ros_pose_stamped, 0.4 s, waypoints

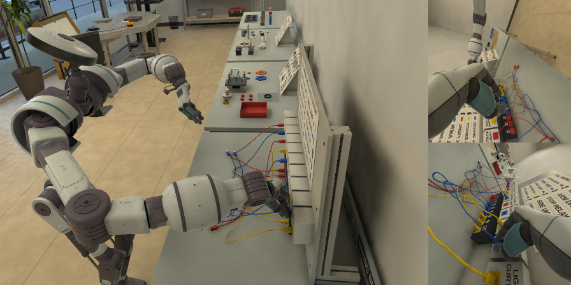R 909 -284 1039, 53 7 -85, 4 99 10, 0, tips 23 43 153, 26 72 155, 9 56 79. L 534 197 1140, 64 -5 -77, 0 100 -6, 9, tips 22 -37 153, 23 -78 155, 8 -55 93. Base. Camera 837 -1181 1830, -15 85 -50, 99 14 -6
right_pose: {position: {x: 0.9086, y: -0.2836, z: 1.0391}, orientation: {x: 0.034, y: 0.960, z: 0.045, w: 0.274}}
right_gripper: {position: 0.0004}
right_thumb: {thumb_x: 0.0230, thumb_y: 0.0431, thumb_z: 0.1532}
right_index: {index_x: 0.0261, index_y: 0.0718, index_z: 0.1552}
right_middle: {middle_x: 0.0085, middle_y: 0.0559, middle_z: 0.0787}
left_pose: {position: {x: 0.5339, y: 0.1968, z: 1.1396}, orientation: {x: -0.012, y: 0.940, z: -0.029, w: 0.339}}
left_gripper: {position: 0.0088}
left_thumb: {thumb_x: 0.0217, thumb_y: -0.0374, thumb_z: 0.1530}
left_index: {index_x: 0.0234, index_y: -0.0783, index_z: 0.1546}
left_middle: {middle_x: 0.0082, middle_y: -0.0549, middle_z: 0.0935}
base: {forward: 0.0000, left: 0.0000, turn_left: 0.000}

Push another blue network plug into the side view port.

right_pose: {position: {x: 0.9081, y: -0.2844, z: 1.0362}, orientation: {x: 0.035, y: 0.960, z: 0.044, w: 0.275}}
right_gripper: {position: 0.0000}
right_thumb: {thumb_x: 0.0243, thumb_y: 0.0648, thumb_z: 0.1459}
right_index: {index_x: 0.0282, index_y: 0.0501, index_z: 0.1469}
right_middle: {middle_x: 0.0085, middle_y: 0.0559, middle_z: 0.0786}
left_pose: {position: {x: 0.5362, y: 0.1966, z: 1.1385}, orientation: {x: -0.012, y: 0.941, z: -0.029, w: 0.338}}
left_gripper: {position: 0.0094}
left_thumb: {thumb_x: 0.0215, thumb_y: -0.0369, thumb_z: 0.1538}
left_index: {index_x: 0.0230, index_y: -0.0790, index_z: 0.1546}
left_middle: {middle_x: 0.0081, middle_y: -0.0545, middle_z: 0.0936}
base: {forward: 0.0001, left: 0.0001, turn_left: 0.000}
